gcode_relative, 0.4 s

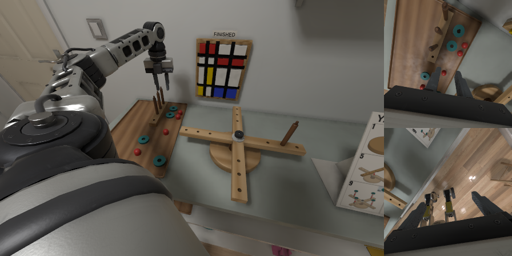R 363 -178 269, 0 0 -100, 0 -100 0, 110. L 380 601 202, 1 0 -100, 77 -63 1, 34. Base. Head 49 41. Camera 95 64 474, 49 57 -66, 76 -65 0

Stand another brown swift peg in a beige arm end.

T2 G91 G1 X-20.9 Y56.0 Z-26.0 A-0.4 B0.8 C2.5 S33.9
